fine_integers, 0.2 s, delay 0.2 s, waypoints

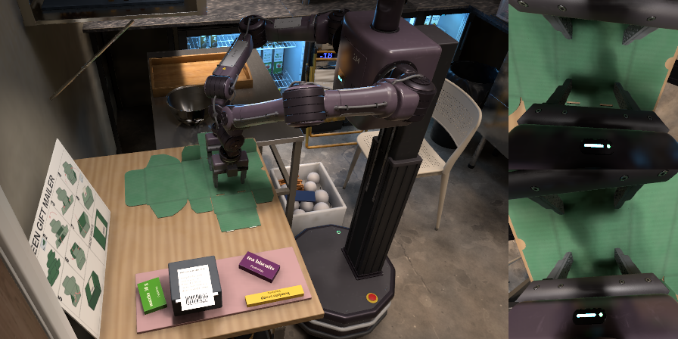R 497 -82 16, 0 16 -99, 100 1 0, 80. L 496 6 16, 0 -16 -99, -100 -2 0, 80. Base. Camera 679 1021 955, -19 -73 -65, -97 23 3
49700,-8215,1603,-21281,-21501,-1693,7992,49587,597,1594,21574,-21250,1708,7976,0,0,0

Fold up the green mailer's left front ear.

49784,-8195,1,-21361,-21521,-1753,8000,49324,701,2697,21583,-21207,1707,8000,6,5,9
